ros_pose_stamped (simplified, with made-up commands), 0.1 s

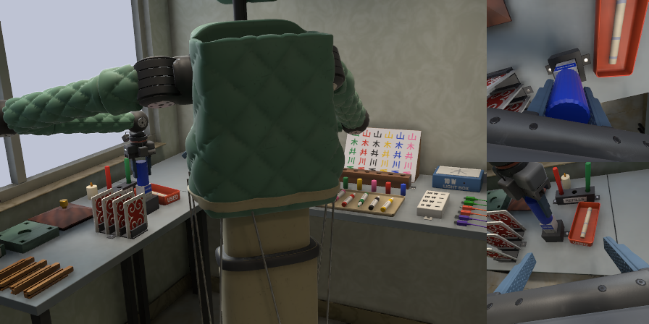R 569 103 231, 37 66 -65, 87 -49 0, 110. L 597 296 155, 0 0 -100, 33 -94 0, 46. Base. Camera -1462 374 771, 93 -22 -28, -24 -97 -5
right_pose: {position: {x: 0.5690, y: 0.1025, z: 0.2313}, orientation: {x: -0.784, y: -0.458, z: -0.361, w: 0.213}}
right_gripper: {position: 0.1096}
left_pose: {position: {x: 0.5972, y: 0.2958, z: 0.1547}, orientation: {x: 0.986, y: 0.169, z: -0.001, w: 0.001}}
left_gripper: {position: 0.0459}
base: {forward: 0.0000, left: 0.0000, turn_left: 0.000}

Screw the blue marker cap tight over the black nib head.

right_pose: {position: {x: 0.5691, y: 0.1024, z: 0.2314}, orientation: {x: -0.784, y: -0.458, z: -0.361, w: 0.213}}
left_pose: {position: {x: 0.5972, y: 0.2949, z: 0.1550}, orientation: {x: 0.997, y: 0.072, z: -0.002, w: 0.001}}
left_gripper: {position: 0.0358}
